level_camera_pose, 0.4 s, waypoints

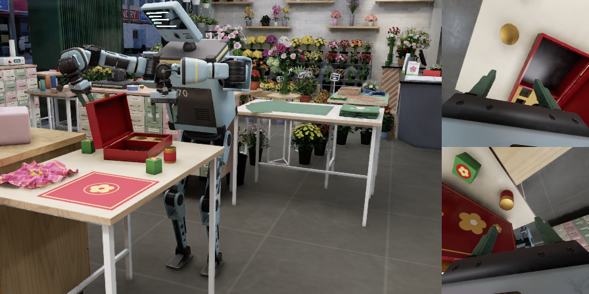R -620 325 2035, 31 91 27, -73 5 68, 79. L -239 353 1850, 0 100 1, -100 0 6, 79. Base. Camera 525, 0 25 97, 100 -2 0
R345581759531591527427505568079 L440588712500600501400500506079 B500500500

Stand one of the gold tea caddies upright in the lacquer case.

R348602751558567547437499578079 L447609692500600500401500485079
